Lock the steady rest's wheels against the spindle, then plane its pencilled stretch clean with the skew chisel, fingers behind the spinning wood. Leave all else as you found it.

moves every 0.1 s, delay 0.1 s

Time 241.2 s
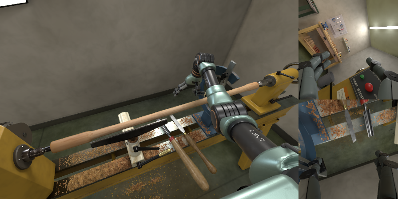C546 R556643399484599505402485488126t500424645i512574647m488574647e566593316 L356650186405474485516412545089t500554646i512447646m488448647e425601151 E483546

R500510501502500501500
R499509502503500501500
R497505503503499501500
R493498498503499502500
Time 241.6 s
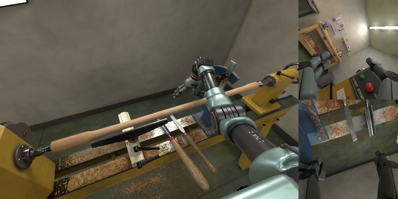C546 R555648399484598508402485488126t500424645i512574647m488574647e566594315 L356650186405474485516412545089t500554646i512447646m488448647e425601151 E483546

R488489492503499502500
R487478488504499502500
R490468485506498502500
R496457483508497501500
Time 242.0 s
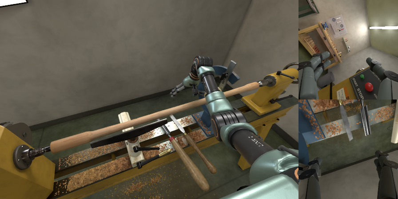C546 R551642397481597513403483485126t500425645i512574647m488574647e567599312 L356650186405474485516412545089t500554646i512447646m488448647e425601151 E483546

R499450482509497500500
R500447482510497500500
R500448480511498500500
R500452476511498499500
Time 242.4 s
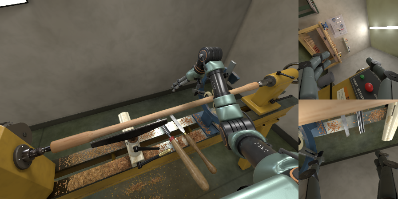C546 R550619389481594528403486479126t500425645i512574647m488574647e576604306 L356650186405474485516412545089t500554646i512447646m488448647e425601151 E483546

R501459472510498499500
R501468471509498498500
R502477471508498498500
R502483472507499498500
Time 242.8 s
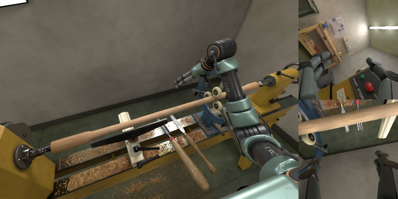C546 R550607379482591539403492475126t500425645i512574647m488574647e584604302 L356650186405474485516412545089t500554646i512447646m488448647e425601151 E483546

R502486474506499497500
R501491483
R500496494501500499500
hold
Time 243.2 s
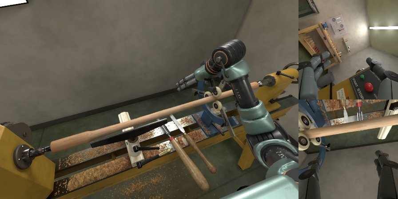C546 R551602371485588545404497474126t500425645i512574647m488574647e593603297 L356650187405474484516412545089t500554646i512447646m488448647e425601152 E483546

hold
hold
hold
R508506483500501497500
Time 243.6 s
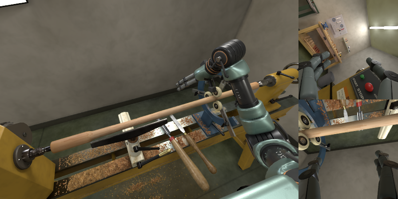C546 R551602371485588545403497474126t500425645i512574647m488574647e593603296 L356650186405474485516412545089t500554646i512447646m488448647e425601151 E483546

R515514468500503494500
R522526463499505492500
R525535466498505492500
R526541470497505492500
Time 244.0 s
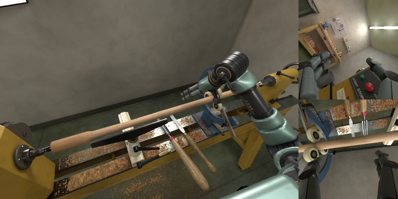C546 R557610360495589545402505479126t500425645i512574647m488574647e605601288 L356650186405474485516412545089t500554646i512447646m488448647e425601151 E483546

R525542473497506492500
R524542474497508493500
R525542474497509494500
R524540475498509495500
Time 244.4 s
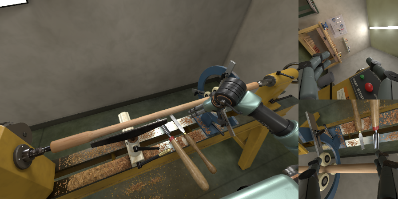C546 R568628349509591541402515488126t500425645i512574647m488574647e619592274 L356650187405474485516412545089t500554646i512447646m488448647e425601151 E483546

R524539476498509495500
R519533482500507497500
R512526491501504500500
R504517500502501503500
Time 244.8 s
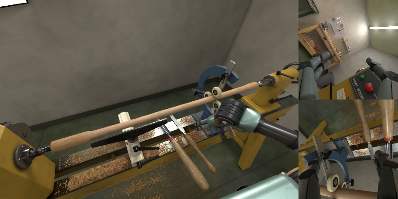C546 R577643341518590539402520499126t500425645i512574647m488574647e626584267 L356650187405474484516412545089t500554646i512447646m488448647e425601152 E483546

R498509506503500504500
R496502509503499503500
R495498509503499503500
R496497509502498503500
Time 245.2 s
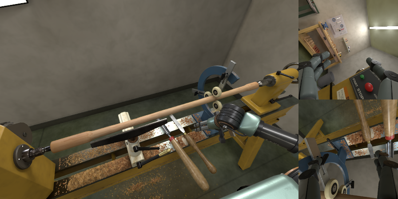C546 R577646343514590542401516499126t500425645i512574647m488574647e626584265 L356650187405474485516412545089t500554646i512447646m488448647e425601151 E483546

R496498510502498503500
R496500510501498503500
R496501508
R498495504499500500500
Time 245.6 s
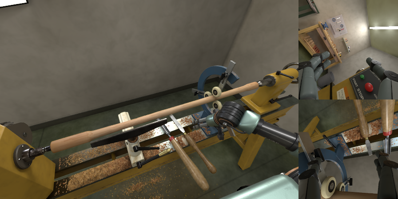C546 R575646347509589544401511498126t500424645i512574647m488574647e626585266 L356650187405474484516412545089t500554646i512447646m488448647e425601152 E483546

R500488500499501497500t500502501
R504483500499501495500
R506483503499500495500t500501500
R505494505499499499500t500499500
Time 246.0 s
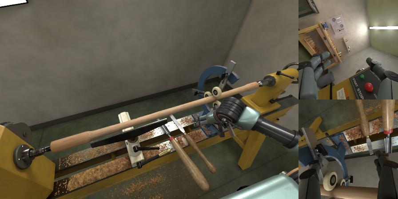C546 R576641348514589543401516499126t500426646i512574647m488574647e625586267 L356650187405474485516412545089t500554646i512447646m488448647e425601151 E483546

R502508505499498503500
R500512506500496504500
R498507509501495504500
R496499511501494503500
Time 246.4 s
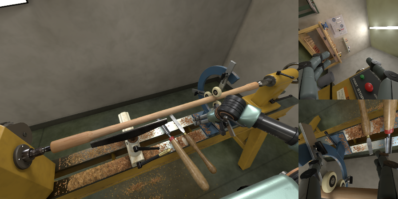C546 R577643350509590543401513494126t500424646i512574647m488574647e625584268 L356650187405474484516412545089t500554646i512447646m488448647e425601151 E483546

R494494511501494502500
R494492511501494502500
R495492511502494502500
R496492511502494501500
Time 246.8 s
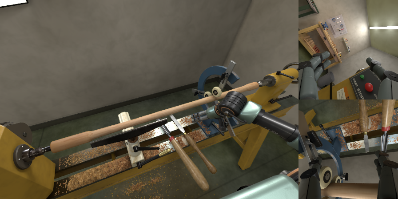C546 R574642355502590544401509486126t500424646i512574647m488574647e625584269 L356650187405474485516412545089t500554646i512447646m488448647e425601151 E483546

R496493509502494500500
R497496505
R498496504501498500500t500501500
R498498503501499500500
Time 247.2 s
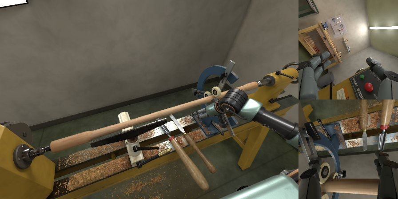C546 R573640358499589546402508482126t500424646i512574647m488574647e624585271 L356650187405474484517412545089t500554646i512447646m488448647e425601152 E483546

R498499503501500500500
R499499502501501500500t500501500
R500500500501502500500t500502500
R501501495501503498500
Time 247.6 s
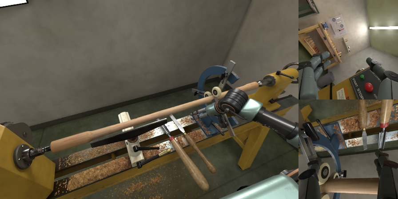C546 R574640358499589546401507485126t500424645i512574647m488574647e625584270 L356650187405474485516412545089t500554646i512447646m488448647e425601152 E483546

R501503488500505497500
R503504480499507496500
R504505475499508495500t500499500
R505506473499507494500
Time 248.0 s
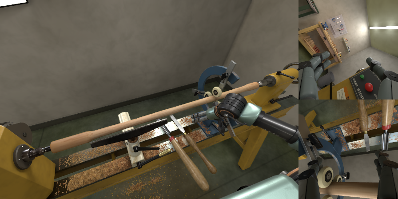C546 R575642352507589546401511493126t500426645i512574647m488574647e625583268 L356650186405474485516412545089t500554646i512447646m488448647e425601151 E483546

R505508474499506495500
R504508481499505497500
R503509488500503499500
R501509494501501501500
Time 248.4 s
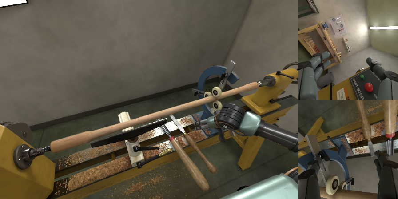C546 R577645343515588544401517501126t500425645i512574647m488574647e627582266 L356650187405474484516412545089t500554646i512447646m488448647e425601152 E483546

R501509497
R500509498501500502500
R500509498
R500509500500499502500
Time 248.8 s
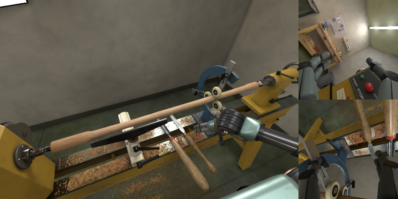C546 R577649342514588546401515501126t500424645i512574647m488574647e627583263 L356650187405474484516412545089t500554646i512447646m488448647e425601151 E483546

R500509501500498503500
R499507503501498504500
R498505505501498504500t500501501
R498503504
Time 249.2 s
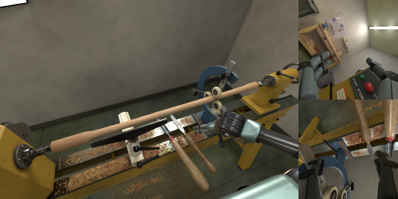C546 R577652342509588547401511499126t500424645i512574647m488574647e627582263 L356650187405474484516412545089t500554646i512447646m488448647e425601152 E483546

hold
hold
hold
hold
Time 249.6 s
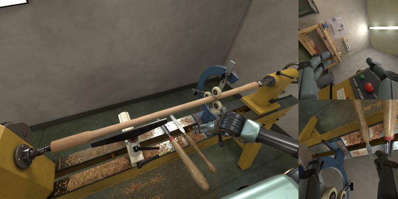C546 R577653343508588547401510499126t500424645i512574647m488574647e627582263 L356650187405474484516412545089t500554646i512447646m488448647e425601152 E483546

hold
R499500501
R498500501
Rt500502501
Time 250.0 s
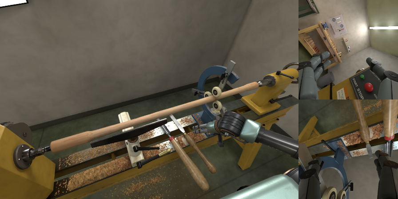C546 R576653343508588547401510499126t500424645i512574647m488574647e627583262 L356650187405474484516412545089t500554646i512447646m488448647e425601152 E483546

hold
R499500501t500504501
hold
R494500498t500511500i500492499m500492499
